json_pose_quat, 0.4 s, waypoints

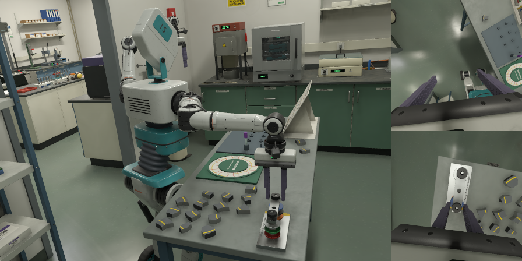R -83 -741 933, -1 0 -100, -40 92 0, 39. L 437 243 1277, 0 0 -100, 0 -100 0, 128. Base. Camera -918 -1236 1519, 66 67 -32, 69 -72 -10
{"right": {"position": [-0.083, -0.741, 0.933], "rotation": [0.003, 0.203, -0.979, -0.001], "gripper": 0.039}, "left": {"position": [0.437, 0.243, 1.277], "rotation": [0.000, 1.000, 0.000, 0.000], "gripper": 0.128}, "base": [0.000, 0.000, 0.000]}

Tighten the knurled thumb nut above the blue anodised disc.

{"right": {"position": [-0.083, -0.740, 0.934], "rotation": [0.002, 0.622, -0.783, 0.000]}}
